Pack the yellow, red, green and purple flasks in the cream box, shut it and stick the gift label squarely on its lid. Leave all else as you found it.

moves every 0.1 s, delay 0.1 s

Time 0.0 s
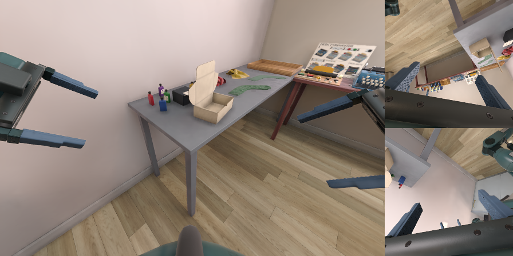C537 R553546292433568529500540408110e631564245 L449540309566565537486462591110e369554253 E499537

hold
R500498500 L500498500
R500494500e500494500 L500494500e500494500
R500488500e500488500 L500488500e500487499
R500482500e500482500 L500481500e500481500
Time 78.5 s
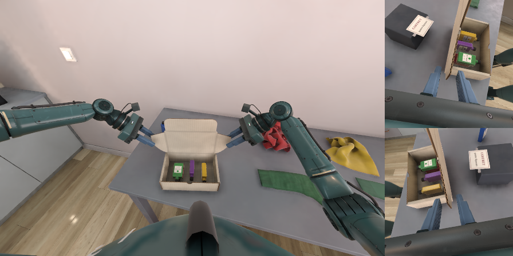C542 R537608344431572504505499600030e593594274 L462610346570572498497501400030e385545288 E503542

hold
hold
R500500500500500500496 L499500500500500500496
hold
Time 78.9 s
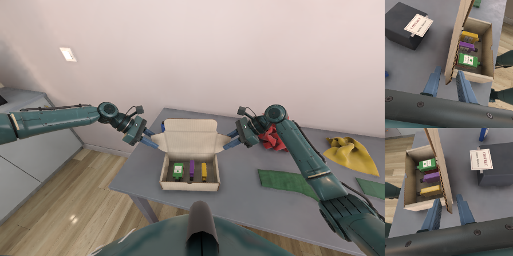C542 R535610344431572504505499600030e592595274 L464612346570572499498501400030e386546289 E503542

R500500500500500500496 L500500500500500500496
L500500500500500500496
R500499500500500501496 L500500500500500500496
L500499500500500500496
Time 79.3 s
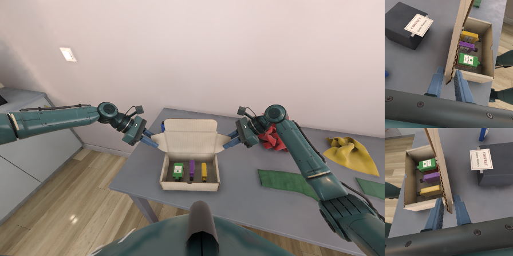C542 R535610344431572504505499600022e592595274 L464612346570572499498501400022e386546289 E503542

R500500500500500500496 L500499500500500500496
L500500500500500500496
R500500500500500500496 L500500500500500500496
L500500500500500500496
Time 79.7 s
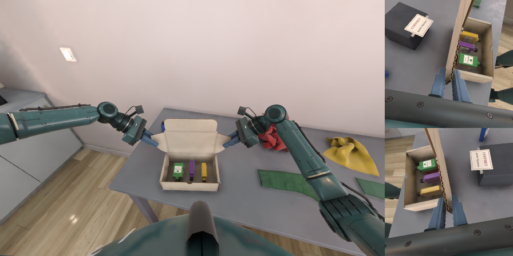C542 R535610344431572504505499600014e592595274 L464612346570572499498501400014e386546289 E503542

R500500500500500500497 L500500500500500500497
hold
R500500500500500500497 L500500500500500500497
hold
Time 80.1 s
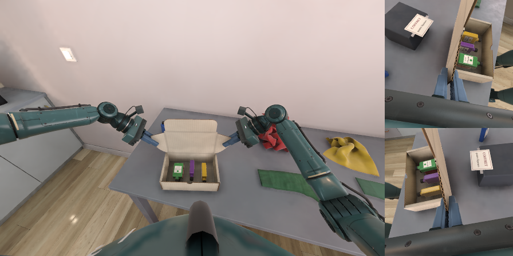C542 R535610344431572504505499600003e592595274 L464612346570572499498501400008e386546289 E503542

hold
R500500500500500500506
L500500500500500500497
hold
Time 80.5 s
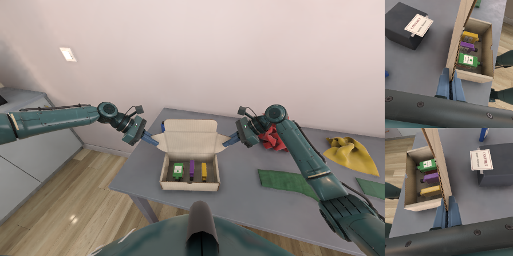C542 R535610344431572504505499600002e592595274 L464612346570572499498501400003e386546289 E503542

hold
L500500500500500500506
hold
hold
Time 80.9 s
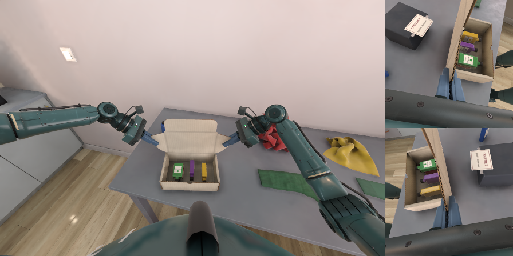C542 R535610344431572504505499600003e592595274 L464612346570572499498501400002e386546289 E503542

R500500499501504500500 L500500499499496500500
R500500498501509500500 L501500497499491500500e495493495
R499500495500517500500 L501501495500483500500
R498500494500523500500 L501501493500477500500
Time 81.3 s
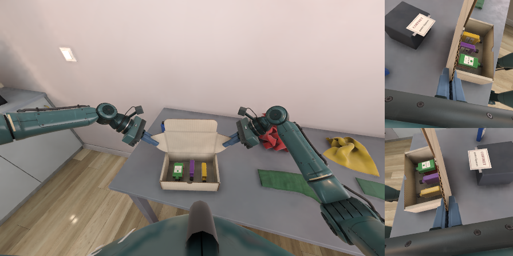C542 R535610343431572509511499599003e593596272 L464612346570572503504501400002e385545288 E503542

R496501493500525500500 L502501492500475500500
R496501493500525500500 L503501493499475500500e498473496
R497500495500520500500 L503501495499480500500e505468504
R497500497500514500500 L503501496499486500500e512469510
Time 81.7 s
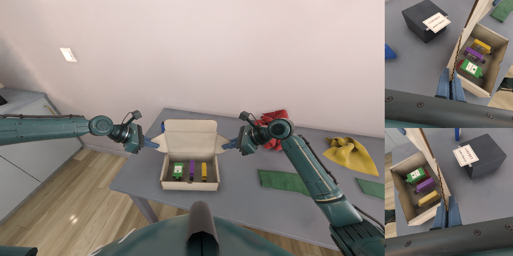C542 R534610341438572532544499590003e595602261 L465612343565571527538501407002e381538283 E503542

R497500499499510500500 L502501497499491501500e510478508
R497500498500508500500 L501501497499492501500e503492502
R498500498500508500500 L503501497499492500500e498505499
R498500498500508500500 L503502497499492500500
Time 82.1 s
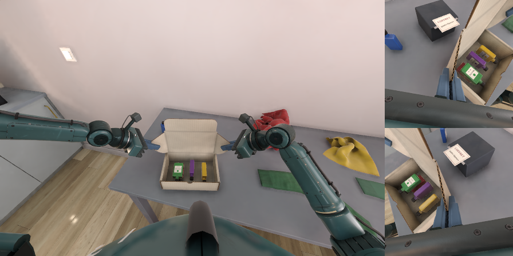C542 R533610339444572541559500581003e594604257 L465612341559571537553501415002e383529284 E503542

R497500498500510500500 L503501497499490500500
R495500496500516500500 L504502497499484500500
R493500495500522500500 L505502496499477500500
R491500495500526500500 L505502496499472500500
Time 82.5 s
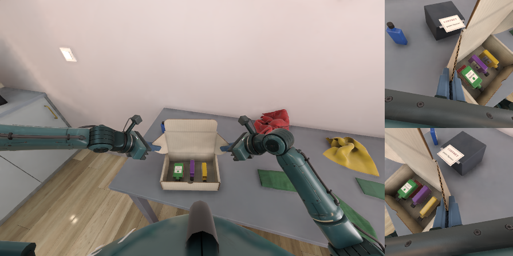C542 R532610338452572550572500569003e591607254 L466612340552571546566501425002e379539281 E503542

R491500496500527500500e466516492 L506502497499471500500
R491500497500527500500 L507502498499471500500
R491499497500528500500 L508502498499471499500
R490499498500528500500 L508502499499471499500
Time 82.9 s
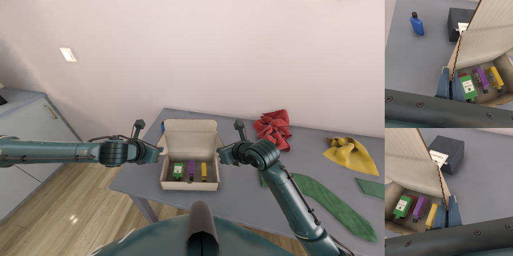C542 R529611336475572565593500536003e578613251 L469612338530571564590501457003e383550285 E503542

R491500498502527500500 L508502499500472499500
R492502496508523501500 L506505496506476499500e534521524
R494505492515517501500 L505508492514482499500
R496508489522509501500 L502511489521490498500
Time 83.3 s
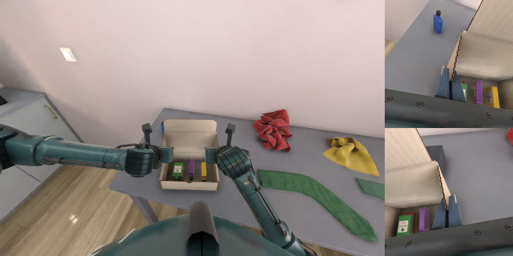C542 R526611335502569573600500497003e563616249 L472612337504568573600500495003e397558296 E503542

R498511488526503500500 L500513488525496499500
R499512488528500499500 L499515488527499499500e514530496
R499513489527500499500e527495469 L499514490526499499500e514532493
R499510491521499499500e525495488 L499512492520499500500e509531488
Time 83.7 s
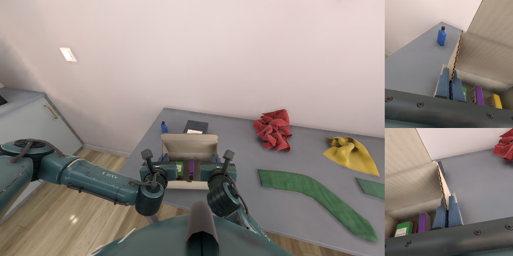C542 R525615331509539592599503489003e569618231 L473616333499539592600497503002e404571297 E503542

R499507495514499499500e516496497 L499509494514500500500e503526486
R499502498507500500500e506498499 L500504497507500500500e500514490
L500502499
R500500500501500500500
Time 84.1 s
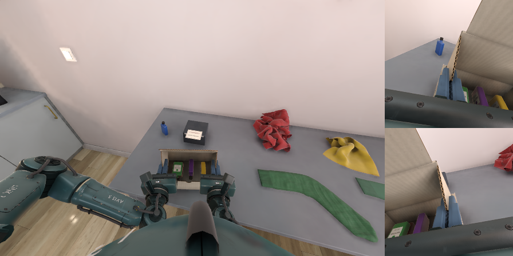C542 R525618328509518598599504490003e576616227 L472620330498518598600495503002e406581292 E503542

hold
hold
R500499500500500500512
hold
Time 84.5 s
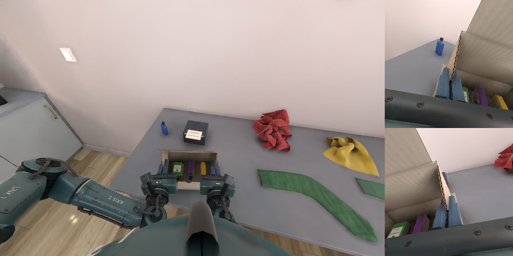C542 R525619328509518598599504490003e577616227 L472620330498518598600495503002e406581292 E503542

hold
hold
hold
Re509498511
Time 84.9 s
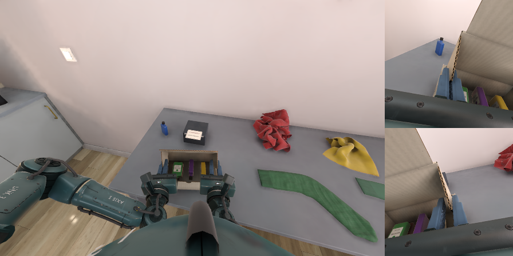C542 R525618328509518598599504490015e577616227 L473620330498518598600496503002e406581292 E503542

Re518495524
Re522493531
Re520491532
Re518489532
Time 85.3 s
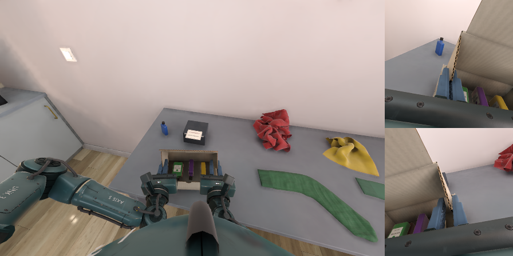C542 R525618328509518598599504490015e582615235 L472620330498518598600496503002e406581292 E503542

Re516488532
R501500500e514487531
R501499495e510491519
R499498487e505497503
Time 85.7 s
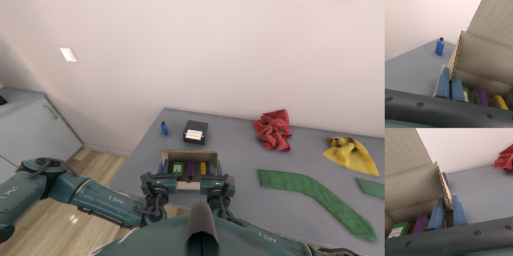C542 R525618328509518598599504490015e589610248 L472620330498518598600496503002e406581292 E503542

R497496473e503502489
R496493459500499499500e503503481
R491494463497492495500
R485498478492482490500
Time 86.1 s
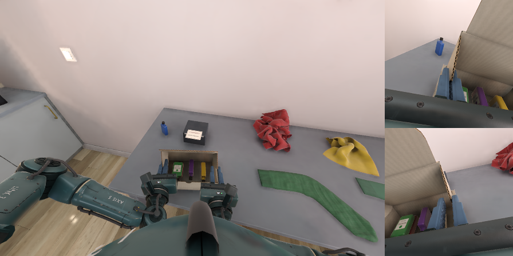C542 R524616318508518598600504491015e591609246 L473620330498518598600495502002e406581292 E503542

R483501492489476487500
R482502496488474486536
R482501496488474486500e521478525
R483502496488474486500e519476530
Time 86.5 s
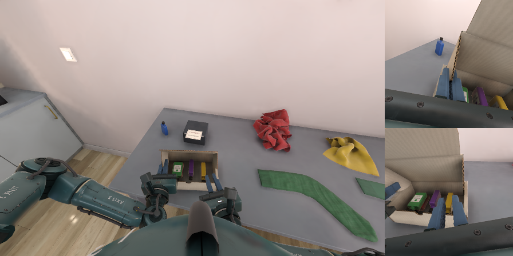C542 R517616312483532593597489522016e599604248 L473620330498518598600495502002e406581292 E503542

R484502496488474486500e515474532
R484501495488474486500
R484497494488474486500
R484495493488474486500
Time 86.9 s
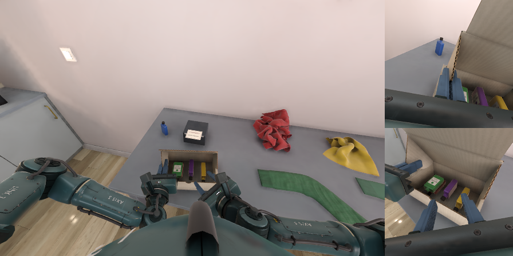C542 R510616310459553575578478558051e606594261 L473620330498518598600495502002e406581292 E503542

R484490493488474486500
R484484493488473486500
R483474493489473486500
R483464492489474487500
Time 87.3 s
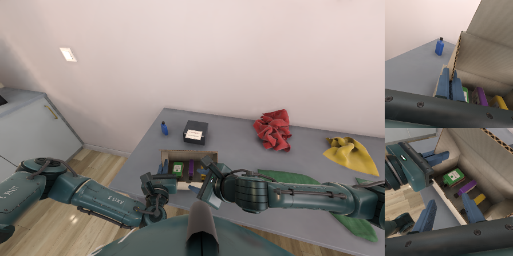C542 R503612307448572546545477586051e605580278 L473620330498518598600496502002e406581292 E503542

R484455493491477489500
R486450496493481491500
R490452506493486490500
R494455518492489489500
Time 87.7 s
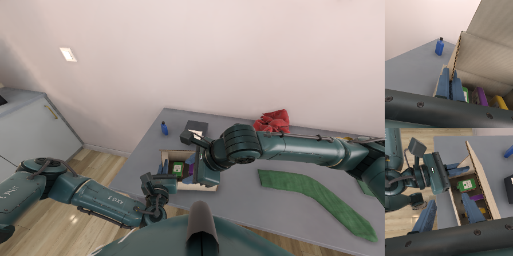C542 R496594304450584519510484598051e596563294 L473620330498518598600496502002e406581292 E503542

R500467532492495488500
R507482543492501487500
R511499547493505487500
R511512543495506489500
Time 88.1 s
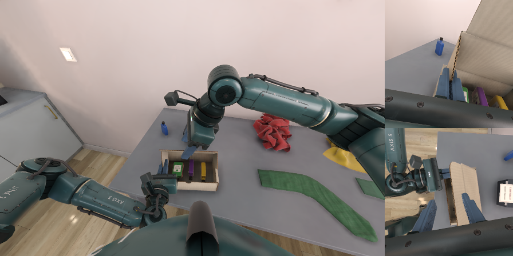C542 R496580316464593505499495600051e586549302 L473620330498518598600496502002e406581292 E503542

R508523526497505493500e491501503
R504529506e501507499
R501530493e505513497
R500529489501500500500
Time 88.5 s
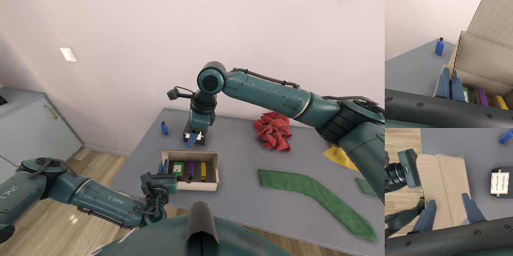C542 R499588327474597501505501600051e582548304 L473620330498518598600496502002e406581292 E503542

R500530490
R500532494
R501529501 L501499500499500500500
R501523507
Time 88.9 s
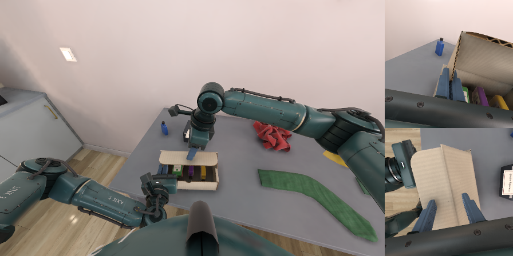C542 R499598324474597501505500600051e583554303 L472620330498517599600496502002e406581292 E503542

R501516508
hold
hold
L500500500
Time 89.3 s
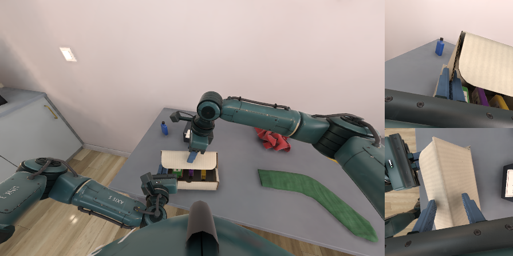C542 R499604326474597501505500600051e583557302 L473620330498517598600496503002e406581292 E503542

L500500500500500500512
hold
hold
hold
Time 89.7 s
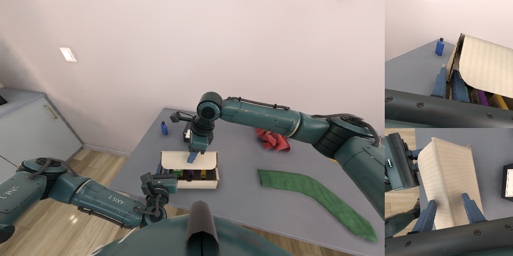C542 R499604326474597501505500600051e583557302 L472619330498517599600496503015e406581292 E503542

hold
L500499494
L500498486e496509490
L497496473e489518477
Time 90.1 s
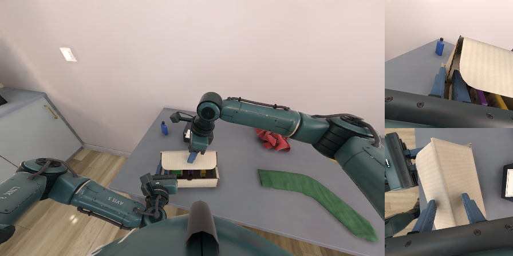C542 R499604326475597501505500600051e583557302 L473619329498517599600496503015e406581292 E503542

L491494462e483522466
L477496470499500503500e470511461
L462500489497501507500e459490467
L462505508493503515500
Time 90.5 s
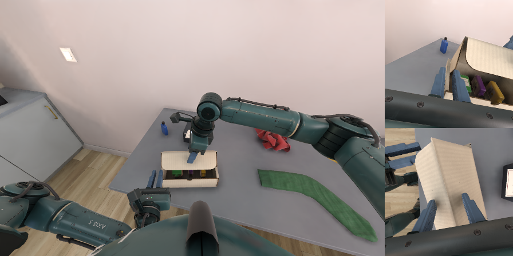C542 R499605326474597501505500600051e583557302 L466618317498519598600499502014e399588280 E503542

L475508519489504523500
L485510523486504528500
L488511524485504529500
L487511523484505529500e499480515
